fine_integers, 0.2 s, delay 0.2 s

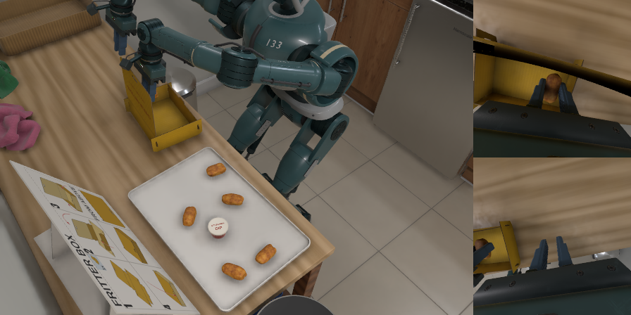R 427 -319 979, 22 -3 -98, 0 -100 3, 18. L 438 -134 924, 19 -1 -98, -5 -100 0, 26. Base. Camera 841 818 1777, -41 -52 -75, -80 60 1
42682,-31904,97917,30921,98,3384,1831,43828,-13352,92364,31246,-782,3048,2594,0,0,0

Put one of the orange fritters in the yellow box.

42683,-31887,97924,30929,100,3385,1831,44016,-14191,92158,31138,-1387,3170,2561,-10,-15,-1
